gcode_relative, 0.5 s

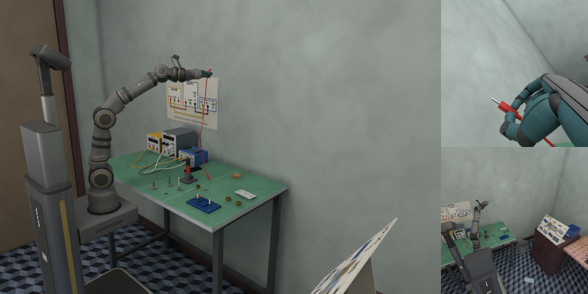R 503 -242 530, 99 -10 -7, -10 -99 0, 1, tips 15 29 90, 16 47 91, 6 38 52. Base. Camera -568 -1264 649, 71 63 -30, 67 -74 2

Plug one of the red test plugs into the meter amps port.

G91 G1 X0.0 Y-0.4 Z50.7 A0.0 B0.0 C0.0 S0.1
